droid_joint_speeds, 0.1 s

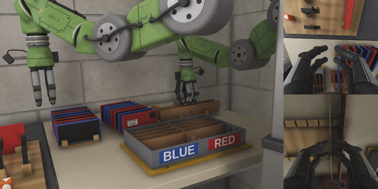R joints 8 -19 58 66 131 133 -46, 461 -252 68, 0 0 -100, -98 20 0, 10, tips 19 -13 146, 18 13 146, -18 13 146, -18 -13 146. L joints 19 -16 79 52 64 -153 -147, 470 332 175, 0 0 -100, 98 -21 0, 16, tips 18 16 147, 18 -16 146, -18 -16 146, -18 16 146. Torso joints 804. Base. Camera -255 531 317, 78 -59 -20, -61 -79 -4

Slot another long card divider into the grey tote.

[-0.01, 0.01, -0.05, 0.01, 0.04, -0.06, 0.05, 0.92, 0.000, 0.000, 0.000, 0.000, 0.000, 0.000, 0.000, 0.000, 0.000, 0.000, 0.000, 0.000, 0.00, 0.00, 0.00, 0.00, 0.00, 0.00, 0.00, 0.87, 0.000, 0.000, 0.000, 0.000, 0.000, 0.000, 0.000, 0.000, 0.000, 0.000, 0.000, 0.000, 0.000, 0.000, 0.000, 0.00]
